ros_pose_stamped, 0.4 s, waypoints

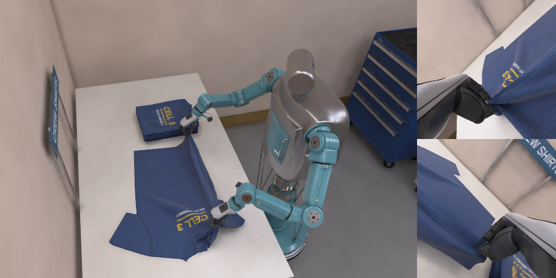R 521 -274 929, 0 0 -100, 100 2 0, 0, tips 15 38 124, 21 53 126, 3 52 124. L 511 305 926, 0 0 -100, -100 -2 0, 2, tips 16 -40 122, 21 -56 124, 4 -58 124. Base. Camera 825 1092 2258, -21 -68 -70, -96 26 4
right_pose: {position: {x: 0.5209, y: -0.2740, z: 0.9293}, orientation: {x: 0.701, y: 0.714, z: -0.002, w: 0.001}}
right_gripper: {position: 0.0000}
right_thumb: {thumb_x: 0.0155, thumb_y: 0.0380, thumb_z: 0.1239}
right_index: {index_x: 0.0208, index_y: 0.0528, index_z: 0.1257}
right_middle: {middle_x: 0.0034, middle_y: 0.0518, middle_z: 0.1238}
left_pose: {position: {x: 0.5110, y: 0.3050, z: 0.9265}, orientation: {x: -0.713, y: 0.702, z: 0.001, w: 0.000}}
left_gripper: {position: 0.0020}
left_thumb: {thumb_x: 0.0158, thumb_y: -0.0399, thumb_z: 0.1224}
left_index: {index_x: 0.0209, index_y: -0.0561, index_z: 0.1243}
left_middle: {middle_x: 0.0040, middle_y: -0.0578, middle_z: 0.1241}
base: {forward: 0.0000, left: 0.0000, turn_left: 0.000}

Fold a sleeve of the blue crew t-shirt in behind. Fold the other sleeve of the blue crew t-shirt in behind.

right_pose: {position: {x: 0.5347, y: -0.2721, z: 0.9595}, orientation: {x: 0.701, y: 0.714, z: -0.002, w: 0.001}}
right_thumb: {thumb_x: 0.0191, thumb_y: 0.0680, thumb_z: 0.1096}
right_index: {index_x: 0.0192, index_y: 0.0317, index_z: 0.1156}
right_middle: {middle_x: 0.0048, middle_y: 0.0446, middle_z: 0.1199}
left_pose: {position: {x: 0.5245, y: 0.3089, z: 0.9588}, orientation: {x: -0.713, y: 0.701, z: 0.001, w: 0.000}}
left_gripper: {position: 0.0000}
left_thumb: {thumb_x: 0.0157, thumb_y: -0.0429, thumb_z: 0.1214}
left_index: {index_x: 0.0209, index_y: -0.0521, index_z: 0.1234}
left_middle: {middle_x: 0.0040, middle_y: -0.0556, middle_z: 0.1242}
